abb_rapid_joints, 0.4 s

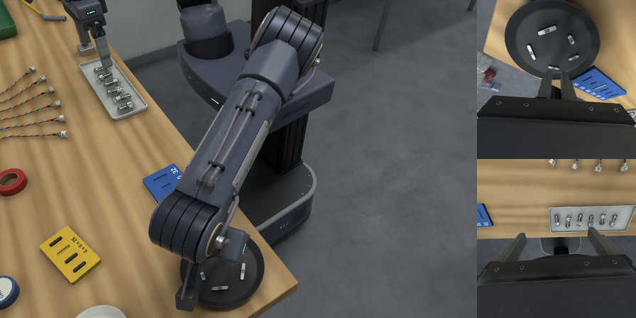R joints -42 33 -10 79 -11 79 37, 445 4 991, 0 0 -100, 0 -100 0, 110. L joints 34 47 6 48 -19 101 7, 457 495 850, -36 -25 -90, 56 -83 1, 15. Torso joints 413. Camera 632 780 1431, -41 -54 -74, -80 60 0
T_ROB_R: MoveAbsJ [-42.3,33.4,-9.8,79.1,-11.4,79.4,36.8], vmax, fine, tool0;
T_ROB_R: g_MoveTo 110.0;
T_ROB_L: MoveAbsJ [34.3,47.4,5.8,47.6,-18.8,100.9,6.9], vmax, fine, tool0;
T_ROB_L: g_MoveTo 14.7;
Set_torso [413.2];

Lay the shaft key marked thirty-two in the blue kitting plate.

T_ROB_L: MoveAbsJ [39.5,52.8,4.3,35.5,-15.2,105.0,9.9], vmax, fine, tool0;
